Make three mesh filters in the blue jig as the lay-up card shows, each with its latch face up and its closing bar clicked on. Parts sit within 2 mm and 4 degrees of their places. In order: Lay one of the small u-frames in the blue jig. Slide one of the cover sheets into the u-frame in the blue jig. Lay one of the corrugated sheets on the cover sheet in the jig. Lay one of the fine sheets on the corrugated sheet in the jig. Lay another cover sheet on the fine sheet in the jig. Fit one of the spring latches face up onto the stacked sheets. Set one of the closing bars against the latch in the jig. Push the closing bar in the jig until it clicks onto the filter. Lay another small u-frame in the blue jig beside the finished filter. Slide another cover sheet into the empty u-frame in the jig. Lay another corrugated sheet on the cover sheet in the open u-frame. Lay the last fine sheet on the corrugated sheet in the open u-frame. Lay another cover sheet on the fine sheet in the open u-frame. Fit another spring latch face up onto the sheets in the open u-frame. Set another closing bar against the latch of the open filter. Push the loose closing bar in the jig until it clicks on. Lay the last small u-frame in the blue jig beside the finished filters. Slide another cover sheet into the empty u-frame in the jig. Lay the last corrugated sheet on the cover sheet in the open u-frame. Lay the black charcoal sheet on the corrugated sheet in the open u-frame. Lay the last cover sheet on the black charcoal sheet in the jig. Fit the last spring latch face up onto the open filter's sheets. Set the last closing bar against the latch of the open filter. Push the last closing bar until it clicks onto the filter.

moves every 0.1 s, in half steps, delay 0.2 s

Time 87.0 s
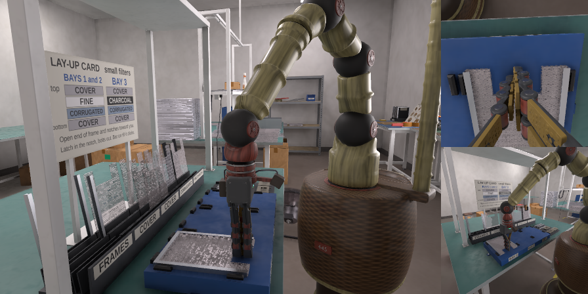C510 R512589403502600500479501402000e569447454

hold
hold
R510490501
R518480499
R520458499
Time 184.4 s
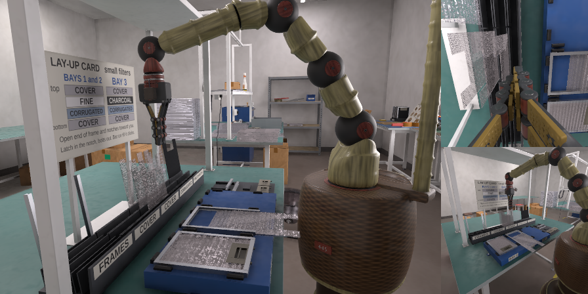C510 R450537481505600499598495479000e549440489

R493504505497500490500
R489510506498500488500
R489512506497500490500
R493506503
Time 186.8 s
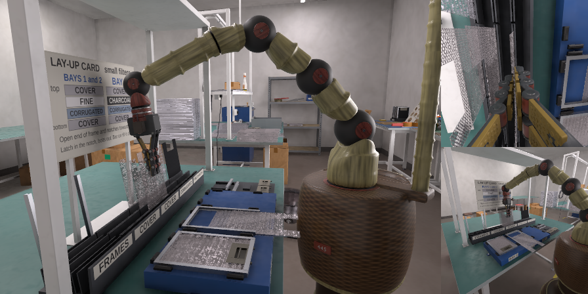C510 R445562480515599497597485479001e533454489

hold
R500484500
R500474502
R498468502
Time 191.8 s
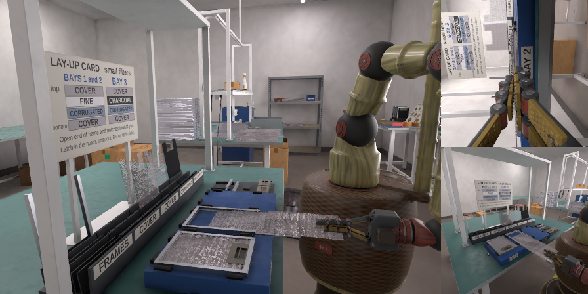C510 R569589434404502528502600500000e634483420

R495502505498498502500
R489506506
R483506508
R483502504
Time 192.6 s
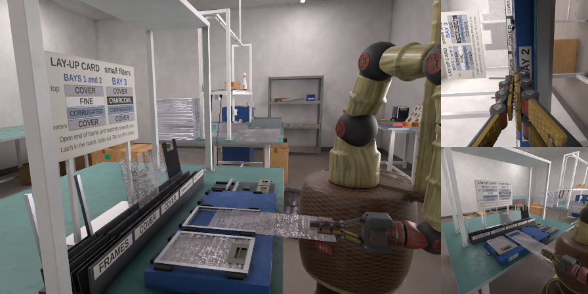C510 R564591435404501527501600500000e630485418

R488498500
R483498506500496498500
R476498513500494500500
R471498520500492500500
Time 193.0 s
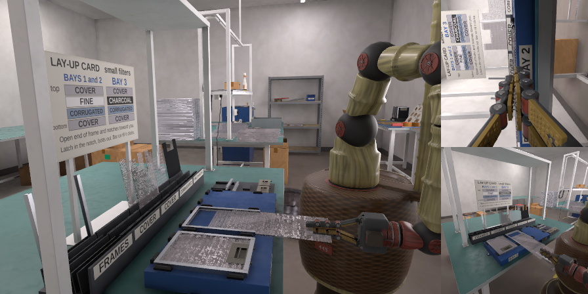C510 R561591436404501526501600500000e628485418

R462500523500492500500
R456500524500492502500
R455500520
R455498518500496500500
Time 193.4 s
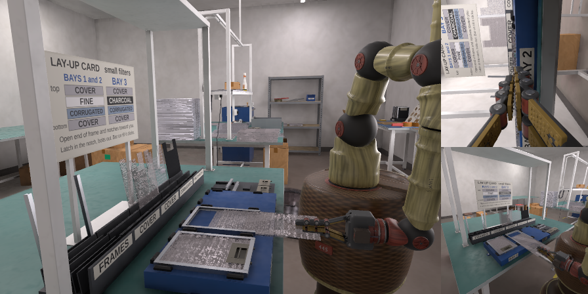C510 R552592440402500521500600500000e621487418

R460498512
R466498511
R475498508
R483498506
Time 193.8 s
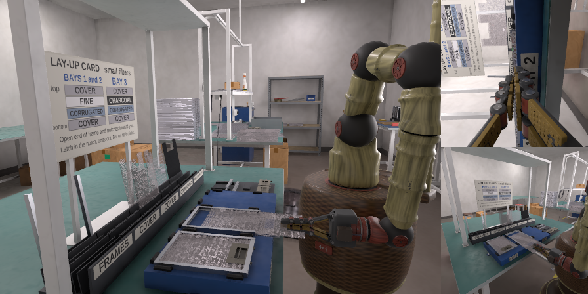C510 R544592442402500520500600500000e612488418

R491498505
hold
hold
hold
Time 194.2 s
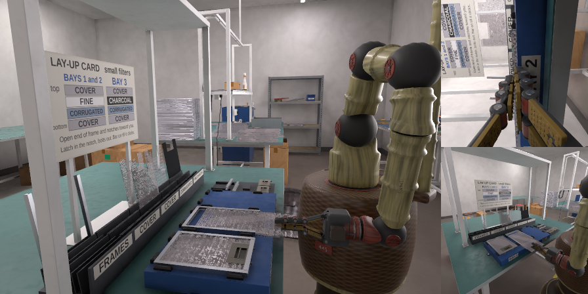C510 R542592442402500520500600500000e609488418

R504496501
R508494501
R510494501
R506494501500500500510
R502496500
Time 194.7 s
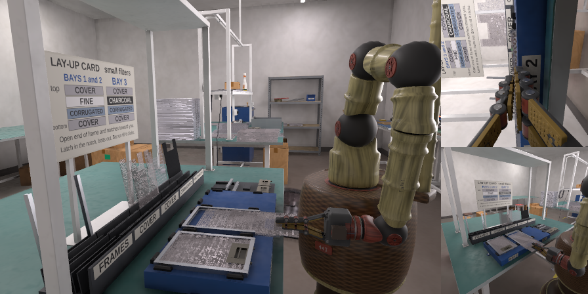C510 R544591442402500520500600500000e611487419

hold
hold
hold
hold
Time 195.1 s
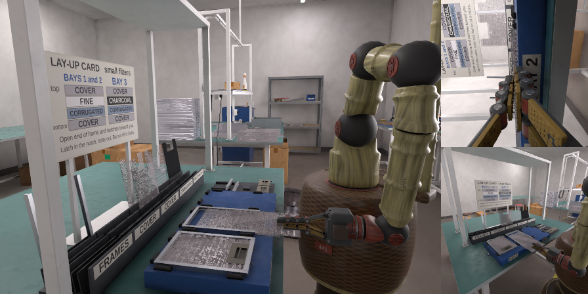C510 R544591442402500520500600500004e611487419

hold
hold
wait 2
R518498499
R539498496
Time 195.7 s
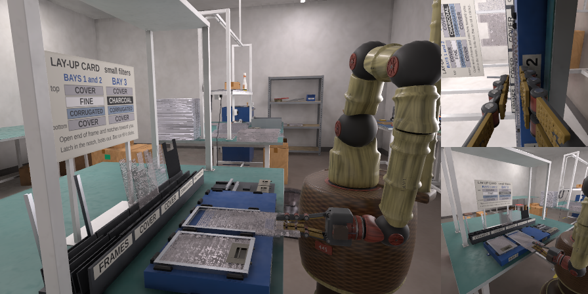C510 R544591442402500520500600500016e611487419

R560496491
R570492488498500498500
R567464488497502490500
R552432491495504479500
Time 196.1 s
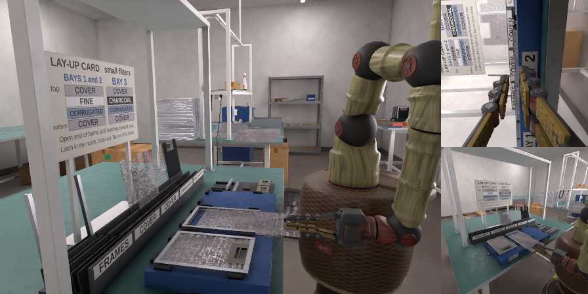C510 R555591440402501519501600500016e624486419

R527410498487510468500
R506412503477518462497
R497444506467530465500
R495484505462538470495
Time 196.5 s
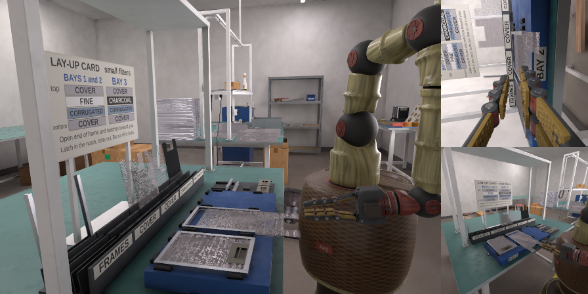C510 R562573439407527526524596486016e624456439

R498506502461542474500
R498508500461544474497
R497508504459544474500
R497508506457542474500
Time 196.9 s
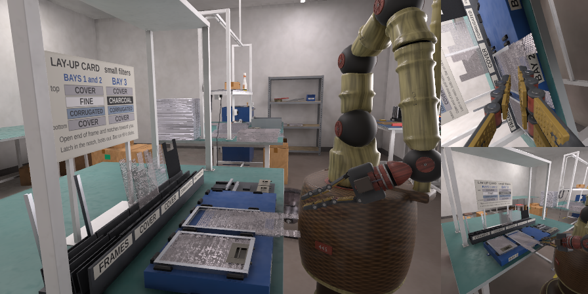C510 R561575439423550540532584456010e615443453

R497508504458542472500
R498506502460542472500
R496506501460542472500
R498508502459542474497
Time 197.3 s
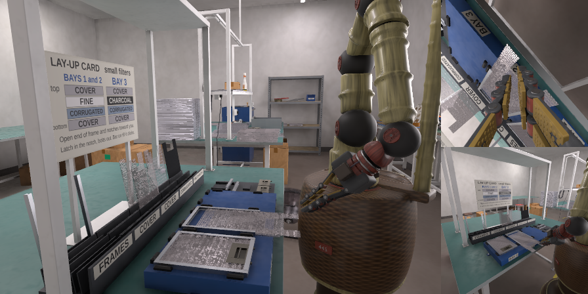C510 R560577439449576541527559424010e608436467

R498508502459542474500
R498508502460542472490
R498506502462542472500
R496506499463540474500
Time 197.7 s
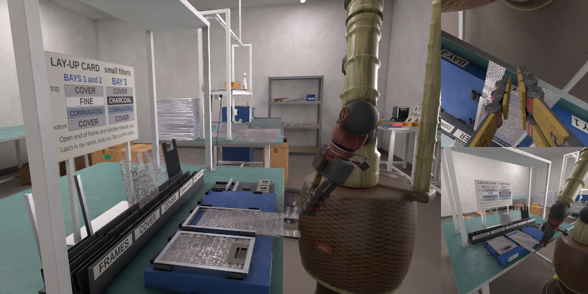C510 R560580439481595524505526404005e606432478

R496504499467536479500
R498506502472530482500
R496514501480522487500
R492526503485514492500
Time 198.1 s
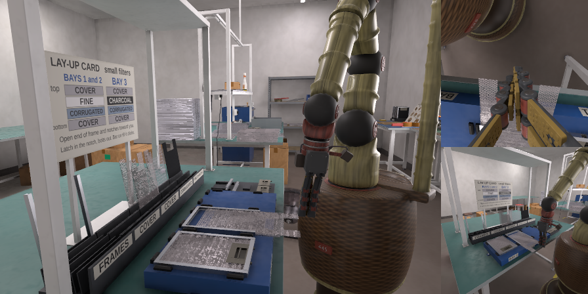C510 R559581439498600506485506401000e605431483

R485532506
R477530507498502500500
R466516509
R458504512
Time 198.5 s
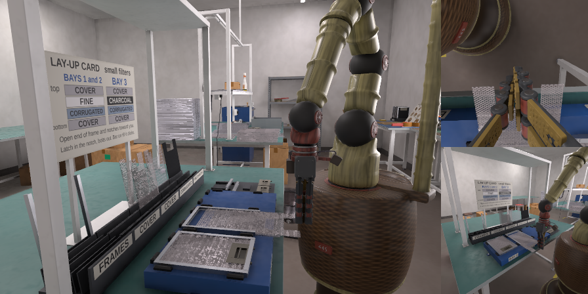C510 R555588439502600500479500402000e600433480

R452496513
R448498513
R447500515
R447500515
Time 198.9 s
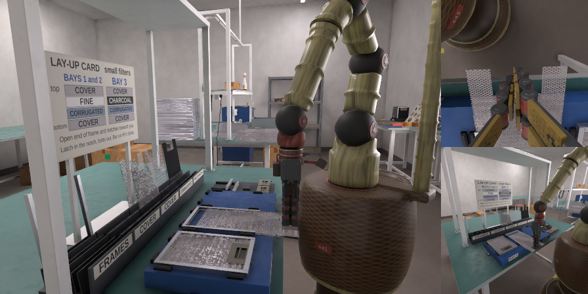C510 R544589442502600500479500402000e594434478

R447498515
R447498516
R451498515
R458498512
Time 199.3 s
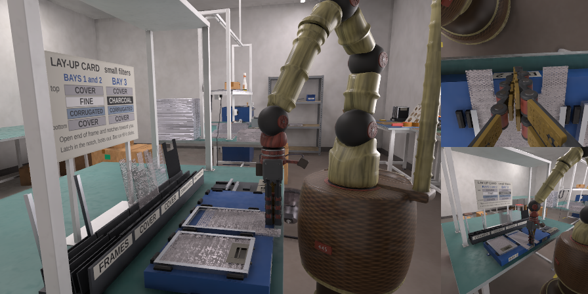C510 R535589444502600500479500402000e587436477

R464496509
R469496508
R475498506
R481498505
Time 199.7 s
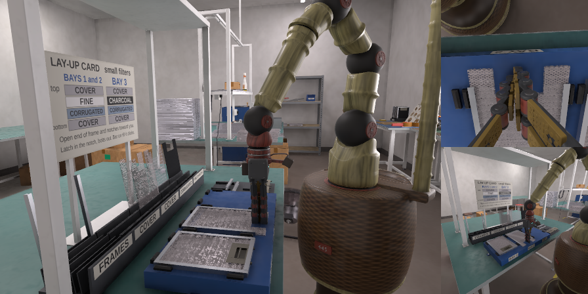C510 R526589446502600500479500402000e583437477

R485498504
R488498502
hold
R498496502
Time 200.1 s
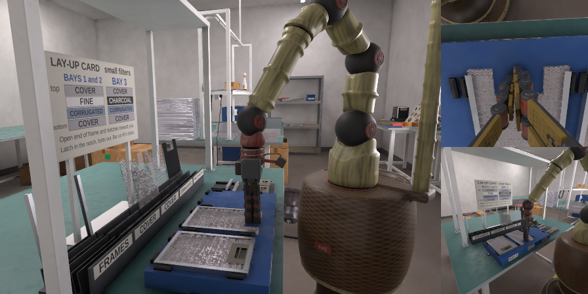C510 R522589447502600500479500402000e580438477

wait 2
R498498502
R495498503
R495498503
hold
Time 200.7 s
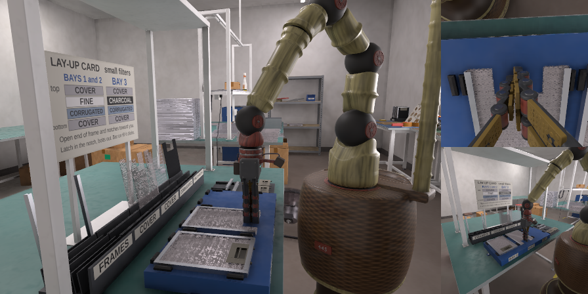C510 R522589447502600500479500402000e580438477

R500498502
hold
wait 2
R510488499
R521476497
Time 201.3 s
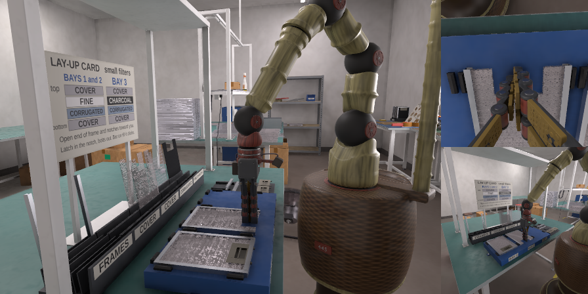C510 R521589447502600500479500402000e580438477

R520454499
R513438508500494500500
R503444535500476500500
R498464566500458500510
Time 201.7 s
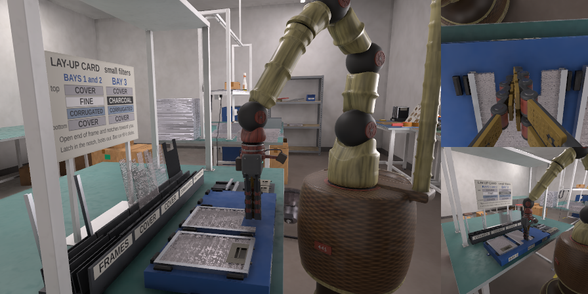C510 R525581447501600500480500402000e587434480

R492484596500444500507
R488494611500434500508
R489498620502428500500
R488498622502426502509
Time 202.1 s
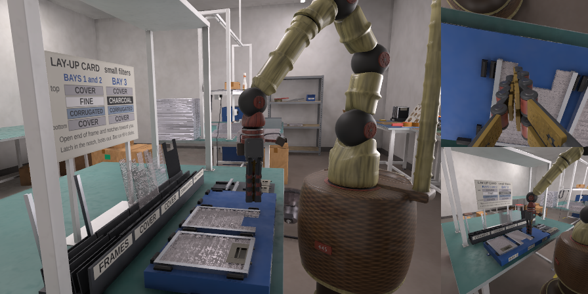C510 R524576465502600499518499402000e592432487

R488498622502424502500
R490498624504424503505
R492500624504426503500
R498500625504430503500
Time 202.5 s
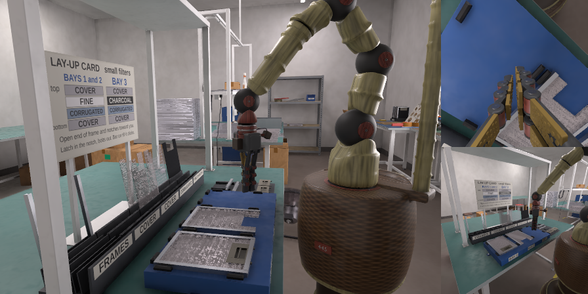C510 R522576487501600499561498421008e593431493

R516502628504438501500
R533506630504446501500
R554510625504458501500
R567512619504470501503
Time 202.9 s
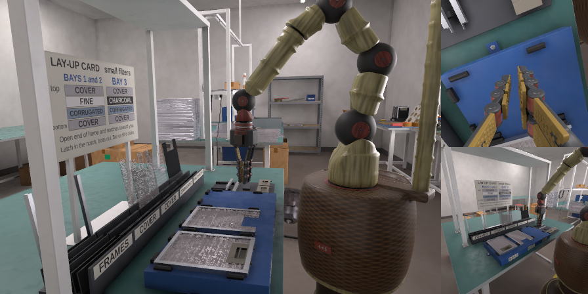C510 R523577513501600499591499459011e593431499

R579512609504482501500
R583514599504488501500
R579512584
R569512569
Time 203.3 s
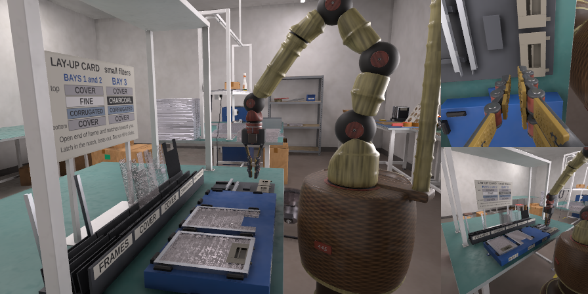C510 R537580537499600498597500477011e598431504

R549506550
R534504531
R518500515
R507500505
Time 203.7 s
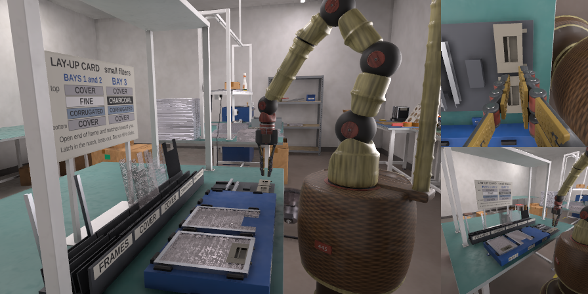C510 R550582550499600499598501479014e600432507

hold
hold
hold
hold
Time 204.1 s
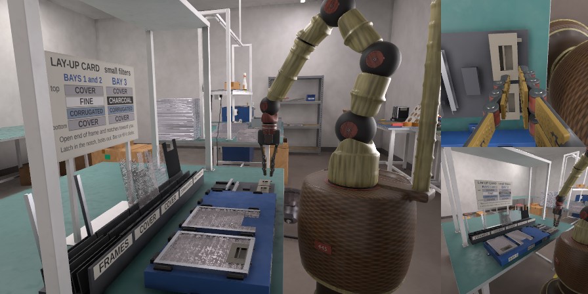C510 R551583551500600500598500479014e600432507

R504496499
hold
R504496499
hold
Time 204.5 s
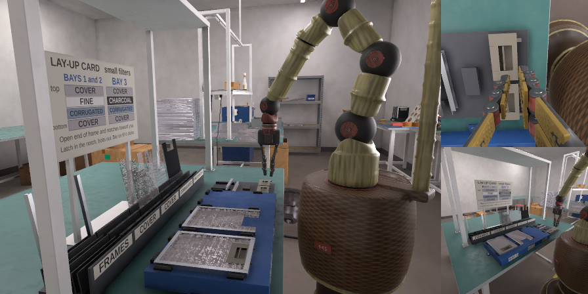C510 R551582551500600500598500479014e600432507

hold
hold
R503508508
R505518519
R508524525
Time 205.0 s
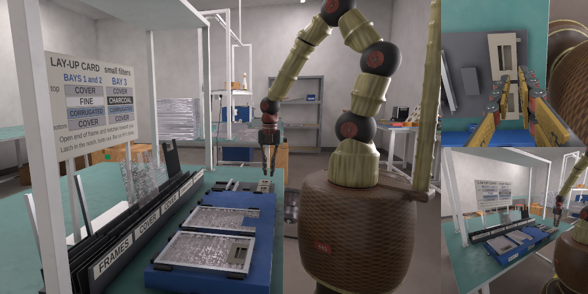C510 R552584552500600500598500479014e600432508

R508526527
R505522521
R505518509
R504516503
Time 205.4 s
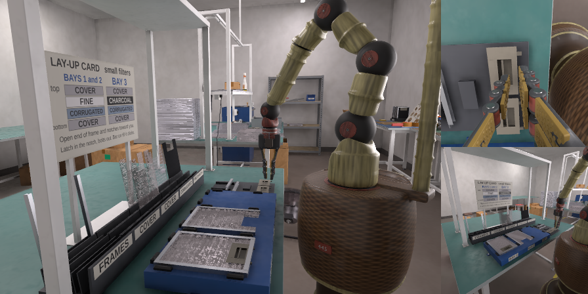C510 R553589557500600499598500479014e596435514

R502516500
R502516500
R500514500
hold
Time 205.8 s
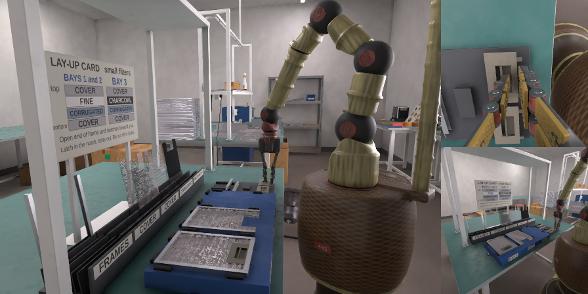C510 R553593557500600500598500479014e593436516

R502500498
R504500499500500500486
hold
hold
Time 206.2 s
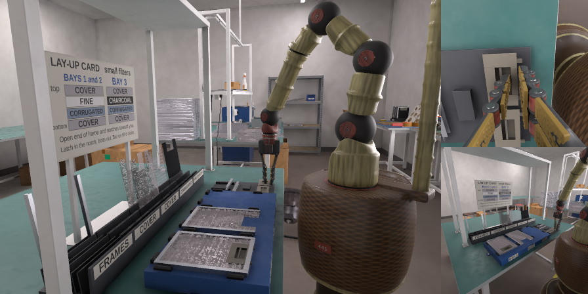C510 R553594557500600500598500479014e593437517

hold
hold
hold
R502500498
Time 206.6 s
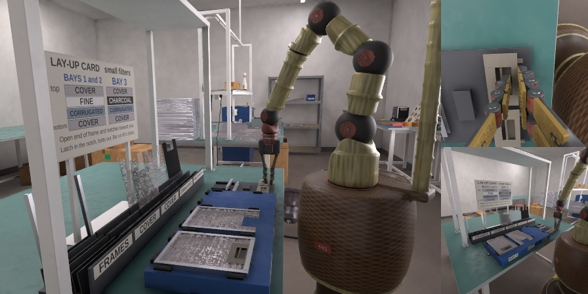C510 R553594557500600500598500479008e593437517

hold
hold
hold
hold
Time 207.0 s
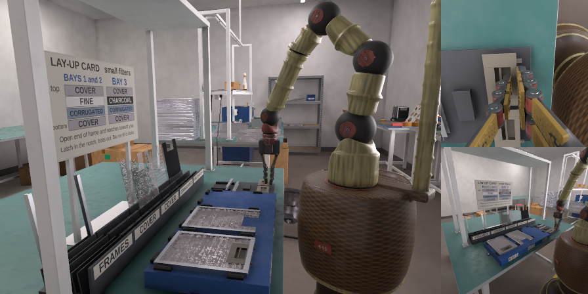C510 R553594557500600500598500479007e593437517

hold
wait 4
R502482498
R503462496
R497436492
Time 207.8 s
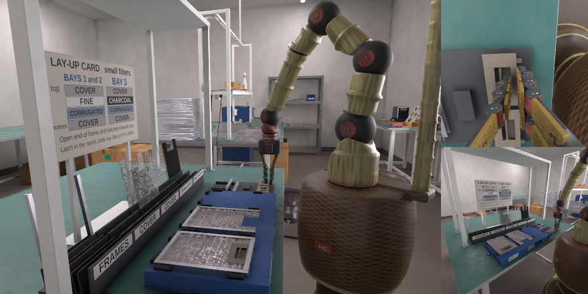C510 R553592557500600500598500479007e593436516

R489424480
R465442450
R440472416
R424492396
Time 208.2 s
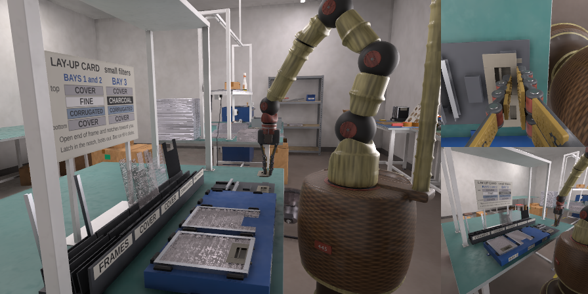C510 R547580550500600501598500479008e600431507

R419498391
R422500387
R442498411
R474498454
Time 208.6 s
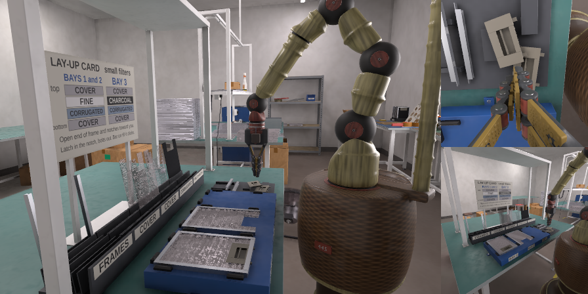C510 R532580531501600502598499479000e595431502

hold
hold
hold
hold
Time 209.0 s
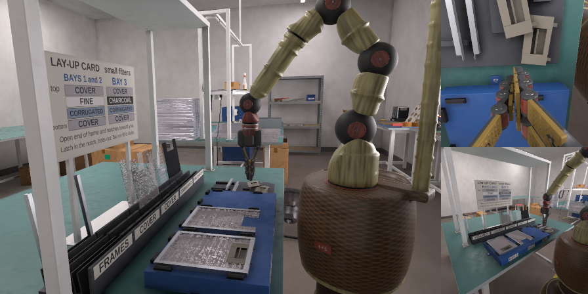C510 R529580525500600500598500479000e594431501

R504492515500500500510
R509488532500500500515
R515482553
R517478565500500500523
